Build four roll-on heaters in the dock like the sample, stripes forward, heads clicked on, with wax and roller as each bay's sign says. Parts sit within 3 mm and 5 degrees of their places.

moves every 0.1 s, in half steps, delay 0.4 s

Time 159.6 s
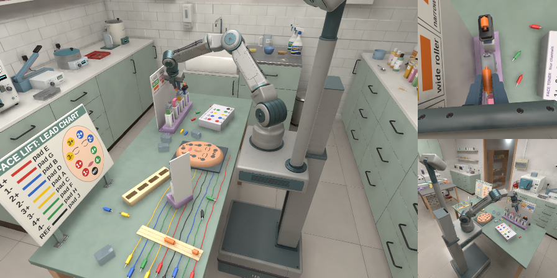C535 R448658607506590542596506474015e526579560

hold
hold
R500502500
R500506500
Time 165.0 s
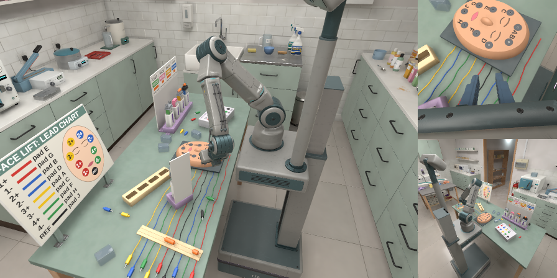C535 R497681458478582553593501538027e499571489

R432526368492462494500e480558445
R424528372492460494500e483560450
R417528378492460492500e483562456
R413528384492460492500e485564458
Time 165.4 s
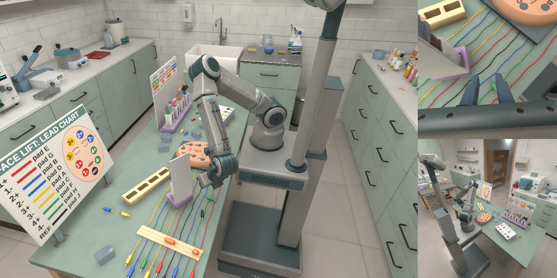C535 R492686429469584543581500558027e493583471

R411526394494464494500e487562462
R417526408496466496500e491560464
R436520432496474496500
R455514457496482498500
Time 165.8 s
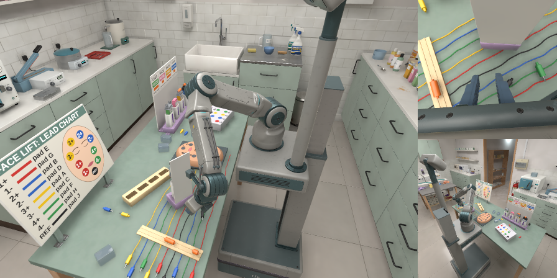C535 R479692403464588530563499578027e490595460

R475506479
hold
R496498500
R498498502
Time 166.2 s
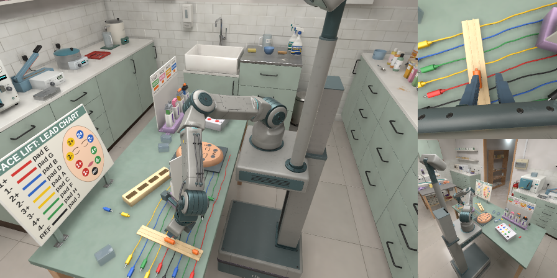C535 R464697384462590520544499590027e488607452

hold
hold
R504508500
R506518498500502500500
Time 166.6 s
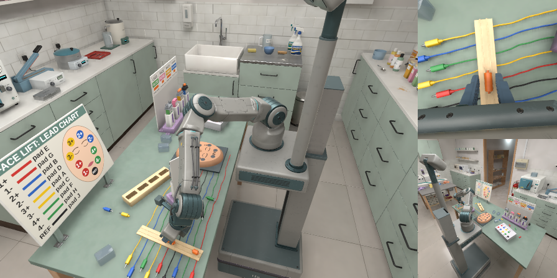C535 R461698381462591517541500591027e488609451

R508526498500504500500
R506526498
R502522500
R500516500
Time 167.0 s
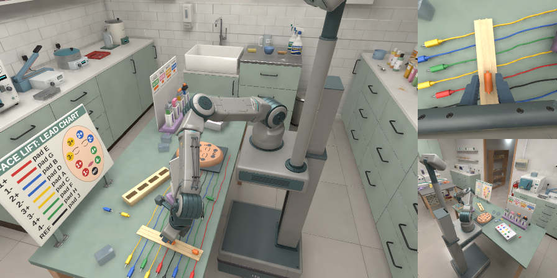C535 R461699381461591517541500591027e488609451

hold
hold
hold
R500500500500500500497
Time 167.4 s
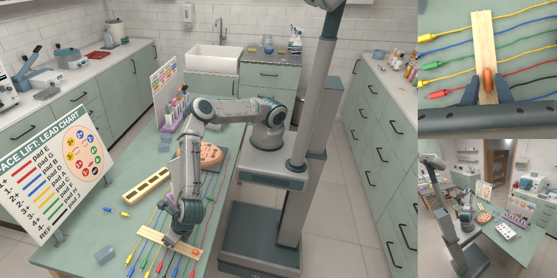C535 R462704380462591518543500591027e488612450

hold
R500500500500500500497
hold
R500500502500500500497
hold
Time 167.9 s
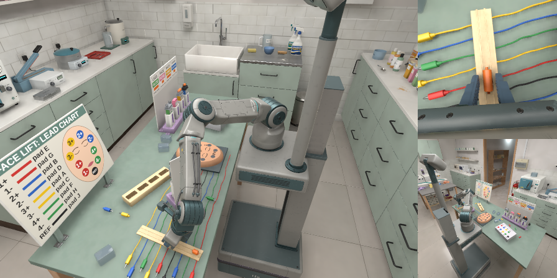C535 R462704380462591518543500591024e488613449

R500500502500500500497
hold
R500500500500500500497
hold
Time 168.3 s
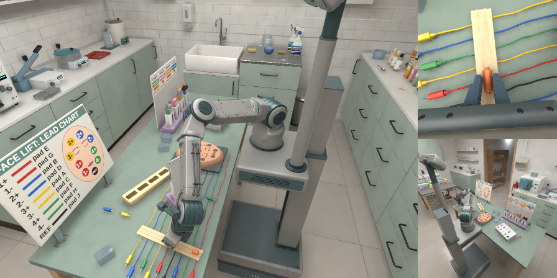C535 R462704380462591518542500591018e488613449

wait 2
R502478500
R500452502e502476510
R498416506500502500500e505456520
R494396512500504500500e507446528
R489378522500506500500e509434536
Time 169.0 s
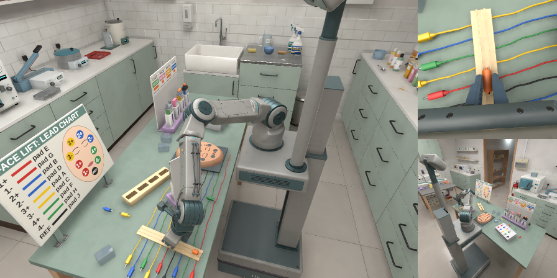C535 R462704380462591518542500591015e488613449

R481374537500508500500e509432544
R473374553500512500500e509430554
R468382565500516500500
R464394579500520500500
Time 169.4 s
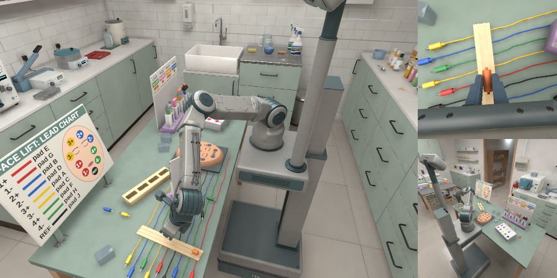C535 R461690381462591518543500590015e489605453

R460404591500522500500
R459416603500524500500e510450578
R459426611500526500500e510456580
R459438619500528500500e512460582
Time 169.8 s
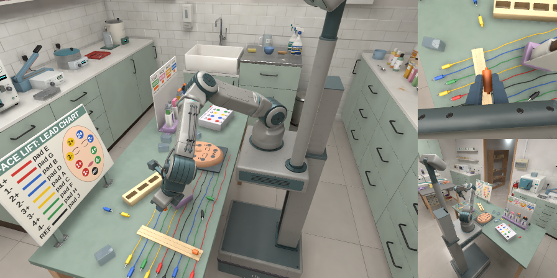C535 R456665391463591521550501586015e491591463

R461446623500528500500e518460580
R463458627500528502500e520464579
R466466631500530502500e522470577
R468474633500530500500e524474575
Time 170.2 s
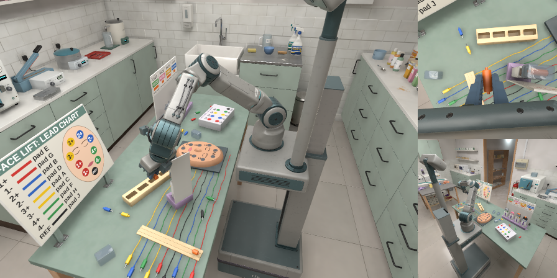C535 R448648410467591526563501577015e493580478

R472478635500530500500e526476573
R474484637500530500500e526478569
R478490637500532502500e528484567
R480496639500532502500e528486563
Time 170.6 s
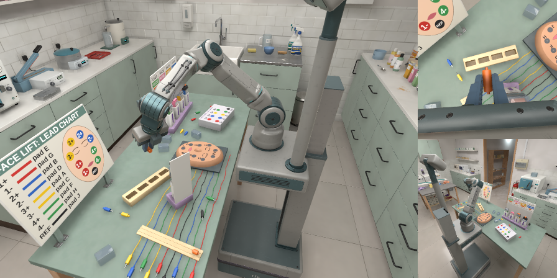C535 R440639436472591532577502563015e497573495

R484500638500532502500e528490561
R486504638500530500500e528492557
R490508638500530500500e526496555
R494512638500530500500e523498553
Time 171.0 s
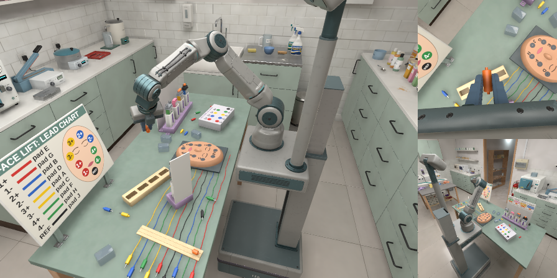C535 R435635463478591536589503545015e502568509

R498516638500530502500e523500553
R500522638500530502500e521504551
R502524636502530502500e519508549
R506528636502528502500e517512548
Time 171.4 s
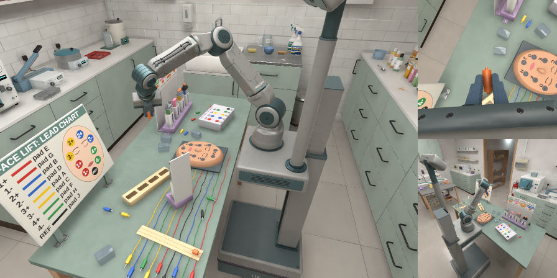C535 R431636490486591540597504526015e508567521

R510530634500528502500e515514548
R514536634500528500500e513516548
R516540630500528500500e509520548
R517548616502524502500e507522544
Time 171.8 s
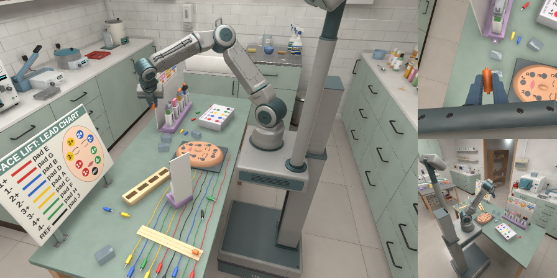C535 R431640518494591542600505505015e512567531

R517548598502520502500
R514544566500512500500
R507536538500508500500
R502522514
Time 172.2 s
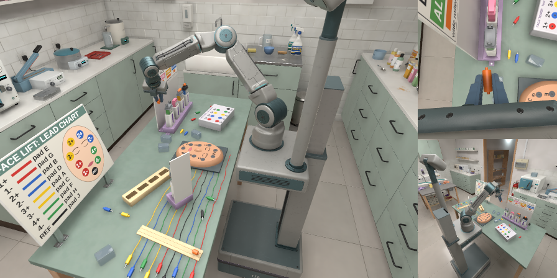C535 R433647545502591542599505485015e514571541

hold
hold
hold
hold
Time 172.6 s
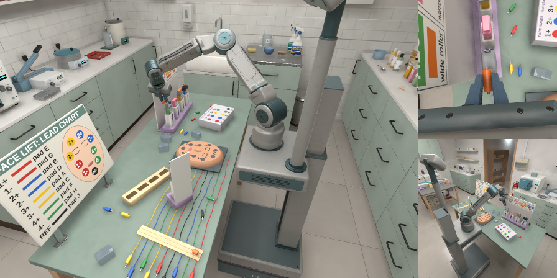C535 R435656560506591542597506475015e515575547

R506502518
R511504536
R515506546
R513508540
R509506524
